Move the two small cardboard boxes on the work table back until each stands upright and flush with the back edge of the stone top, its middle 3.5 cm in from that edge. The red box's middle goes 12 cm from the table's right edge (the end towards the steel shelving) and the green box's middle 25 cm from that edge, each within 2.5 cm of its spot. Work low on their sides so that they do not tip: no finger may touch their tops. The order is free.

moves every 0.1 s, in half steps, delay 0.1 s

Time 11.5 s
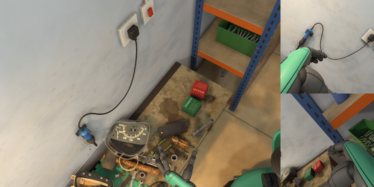C562 R635729394411525462461501592096t515488623i521606624m504606625r487607622l472604602e709746313 L506717306508512599597521490096t515512623i521394624m504394625r487393622l472396602e599701218

hold
Lm500502500
Li498500500m500519499r500511501l500502501
Li496500500m500544485r500542494l502524507
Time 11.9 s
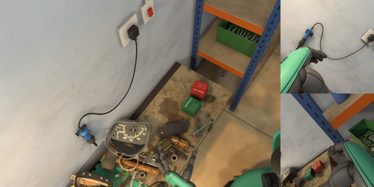C562 R635729394411525462461501592096t515488623i521606624m504606625r487607622l472604602e709746313 L506717306508512599597521490096t515512623i521394624m504395625r487393622l472396602e599701218

Li495500500m502556462r502564467l506554496
Lm502542456r503552448l507562468
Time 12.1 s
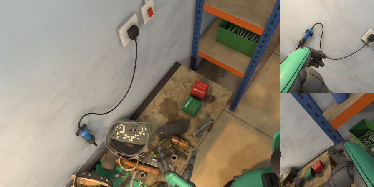C562 R635729394411525462461501592096t515488623i521606624m504606625r487607622l472604602e709746313 L506717306508512599597521490087t515512623i518395624m504426618r487421620l473410608e599701218

Li498500500m502519468r502523454l504539454
Lr501504475l502512462
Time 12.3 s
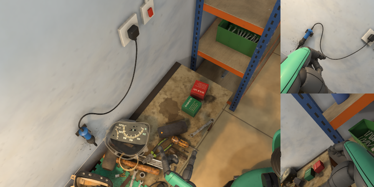C562 R635729394411525462461501592096t515488623i521606624m504606625r487607622l472604602e709746313 L506717306508512599597521490072t515512623i516396624m506455586r490460582l478458588e599701218

Lm500501494
Li500501500m500500495r500500497
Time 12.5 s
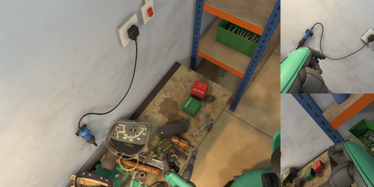C562 R635729394411525462461501592096t515488623i521606624m504606625r487607622l472604602e709746313 L506717306508512599597521490072t515512623i516395624m506457579r490460568l478461563e599701218

L498506510498498498500t500497501i500503501l500500498
L494518526496496496500t500488503i500511503m500500497r500500497l500500497e478498494
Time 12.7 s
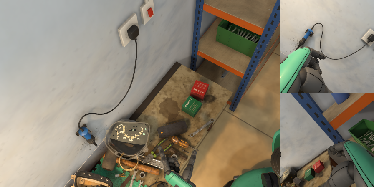C562 R635729394411525462461501592096t515488623i521606624m504606625r487607622l472604602e709746313 L506717306507512599597521490071t515512623i516396624m506457575r490460567l479461561e599701218

L490534548492492490500t500496501i500503501m500500499r500500499l500500499e460498490
L486548566486486486500t500495501i500507502e448506492
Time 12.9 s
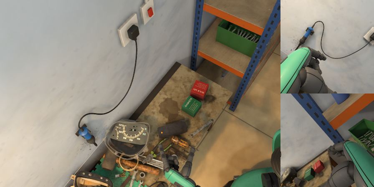C562 R635729394411525462461501592096t515488623i521606624m504606625r487607622l472604602e709746313 L506720309506514599598519492062t515506625i516401626m506457574r490460565l478461559e597701217

L488556580482484484500t500503499i500496499m500500501r500500501
L490560586480482482500
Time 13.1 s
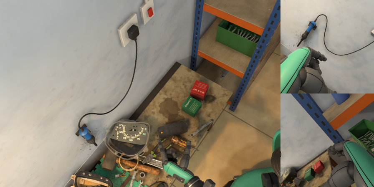C562 R635729394411526462461501592096t515488623i521606624m504606625r487607622l472604602e709746313 L504725317502518598599513496061t515505625i516402626m506457574r490460565l478461559e591701216

L492554588480478482500
L498550586480478484500
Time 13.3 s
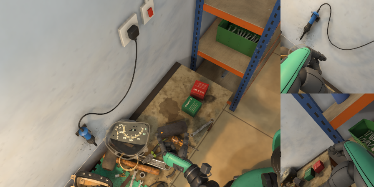C562 R635729394411525462461501592096t515488623i521606624m504606625r487607622l472604602e709746313 L503732326497525597600506502064t515507624i516399625m506457574r490460566l478461560e585706218

L506548580480476484500e464582550
L514546576480476484500e470582560
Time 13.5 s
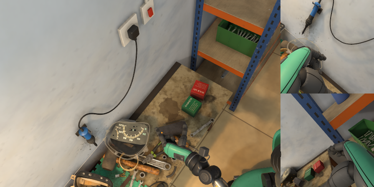C562 R635729394411526462461501592096t515488623i521606624m504606625r487607622l472604602e709746313 L502738335490532594600501510065t515507624i516399625m506457574r490460566l478461560e581715222

L522544568480474486500e472574562
L530542560482474488500e468562562
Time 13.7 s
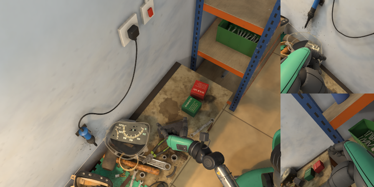C562 R635729394411526462461501592096t515488623i521606624m504606625r487607622l472604602e709746313 L504743343484539591598496519065t515507624i516398625m506457574r490460566l478461560e578724228

L536542550482472490500e468552560
L542544544484472490500e468546560
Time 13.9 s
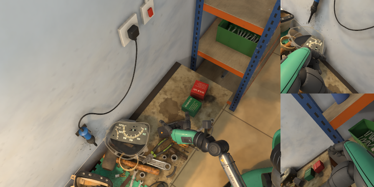C562 R635729394411525462461501592096t515488623i521606624m504606625r487607622l472604602e709746313 L507748349477545586596493529065t515507624i516398625m506457574r490460566l478461560e575730235

L550546538484472490500e470542564
L558550534484470490500e472540566
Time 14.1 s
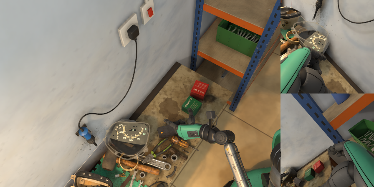C562 R635729394411526462461501592096t515488623i521606624m504606625r487607622l472604602e709746313 L511752353470550581592492539065t515507624i516398625m506457574r490460566l478461560e572735241

L564552530486470492500e480536572
L568556526486470494500e486534574
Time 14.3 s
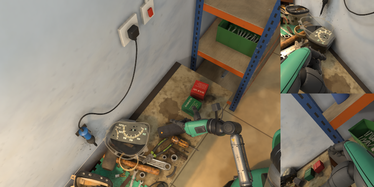C562 R635729394411526462461501592096t515488623i521606624m504606625r487607622l472604602e709746313 L517758356463556574586491550065t515507624i516398625m506457574r490460566l478461560e569740248

L570558524486470496500e498534578
L574560524486470498500e520532582
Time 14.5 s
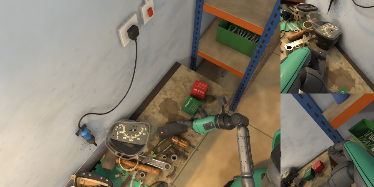C562 R635729394411526462461501592096t515488623i521606624m504606625r487607622l472604602e709746313 L524764359456560567580493559065t515507624i516398625m506457574r490460566l478461560e568743255

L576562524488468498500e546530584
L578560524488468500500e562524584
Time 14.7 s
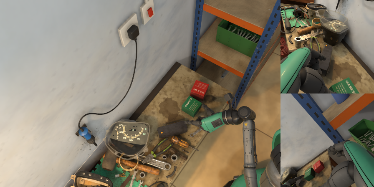C562 R635729394411526462461501592096t515488623i521606624m504606625r487607622l472604602e709746313 L532771361449563559573496568065t515507624i516398625m506457574r490460566l478461560e569747264

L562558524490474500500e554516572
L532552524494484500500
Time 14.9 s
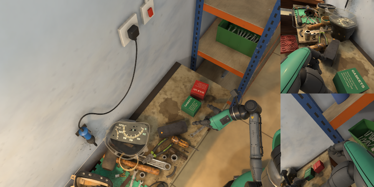C562 R635729394411526462461501592096t515488623i521606624m504606625r487607622l472604602e709746313 L540777363442565550564499576065t515507624i516398625m506457574r490460566l478461560e576749273

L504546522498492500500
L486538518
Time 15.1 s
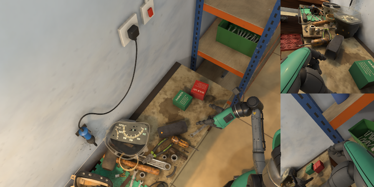C562 R635729394411525462461501592096t515488623i521606624m504606625r487607622l472604602e709746313 L542783365439565546561500580065t515507624i516398625m506457574r490460566l478461560e580750279

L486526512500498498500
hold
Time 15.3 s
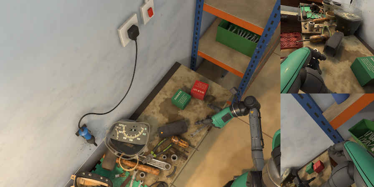C562 R635729394411526462461501592096t515488623i521606624m504606625r487607622l472604602e709746313 L540786367439565545560500580065t515507624i516398625m506457574r490460566l478461560e580750282

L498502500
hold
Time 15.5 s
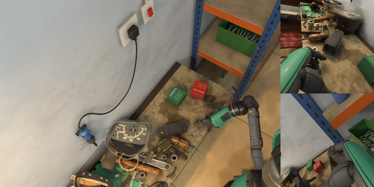C562 R635729394411525462461501592096t515488623i521606624m504606625r487607622l472604602e709746313 L540787368439565545559500581065t515507624i516398625m506457574r490460566l478461560e580750283

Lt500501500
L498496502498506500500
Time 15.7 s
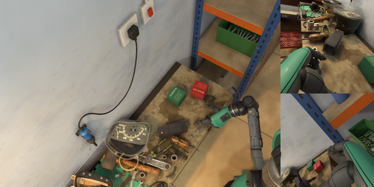C562 R635729394411525462461501592096t515488623i521606624m504606625r487607622l472604602e709746313 L539787367439566545559500580065t515507624i516398625m506457574r490460566l478461560e580750283

L494494506498514498500
L490490510496522498500
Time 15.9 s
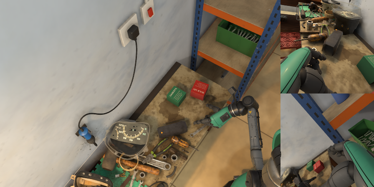C562 R635729394411525462461501592096t515488623i521606624m504606625r487607622l472604602e709746313 L539787368441566546562501579066t515509624i516398625m506457574r490460566l478461560e579750283

L484484512496528498500
L482480516494532498500
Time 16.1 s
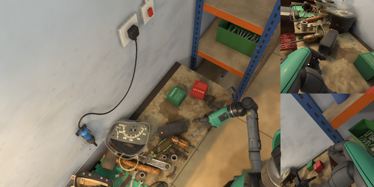C562 R635729394411525462461501592096t515488623i521606624m504606625r487607622l472604602e709746313 L538786369445567550568501573066t515508624i516398625m506457574r490460566l478461560e577750281

L478480516494536498500e444492472
L474480516492536496500e432488472
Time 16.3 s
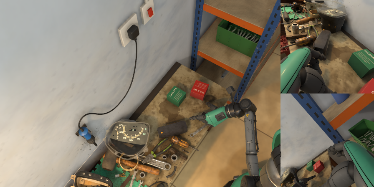C562 R635729394411525462461501592096t515488623i521606624m504606625r487607622l472604602e709746313 L536784371452569555577502564066t515508624i516398625m506457574r490460566l478461560e574750278

L472482514492536496500e438484470
L470480512492536496500e444480470
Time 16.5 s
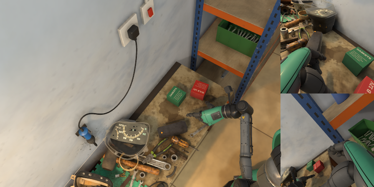C562 R635729394411525462461501592096t515488623i521606624m504606625r487607622l472604602e709746313 L534782373461571558585503553066t515508624i516398625m506457574r490460566l478461560e567749275

L466482510492536498500
L460484510492536498500
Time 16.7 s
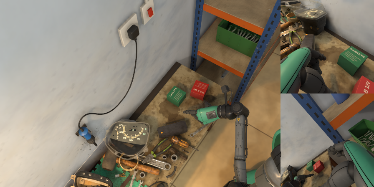C562 R635729394411525462461501592096t515488623i521606624m504606625r487607622l472604602e709746313 L531780374469573561591503542066t515508624i516398625m506457574r490460566l478461560e561747272

L456486510492536496500
L456490510494536496500
